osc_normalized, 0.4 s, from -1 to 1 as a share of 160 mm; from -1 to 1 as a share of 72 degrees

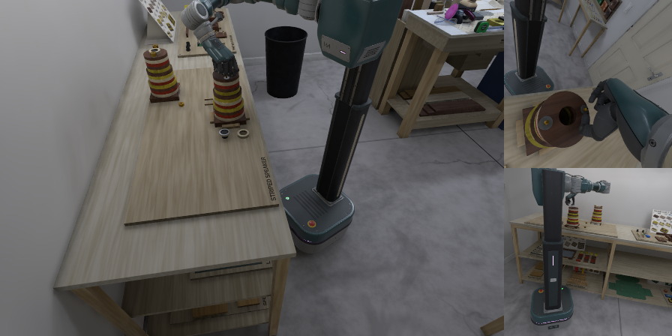R 427 -204 1087, 0 0 -100, -37 93 -1, 15, tips 17 26 107, 17 68 107, 7 43 74, -10 40 66, -21 39 60. Base. Camera 869 673 1584, -37 -60 -71, -84 54 -1

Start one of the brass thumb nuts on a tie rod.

[-0.002, 0.002, 0.289, -0.005, 0.001, 0.000, 0.69, 0.000, 0.000, 0.000, 0.000, 0.000, 0.000, 0.000, 0.000, 0.000, 0.000, 0.000, 0.000, 0.000, 0.000, 0.000, 0.000, 0.000, 0.000]
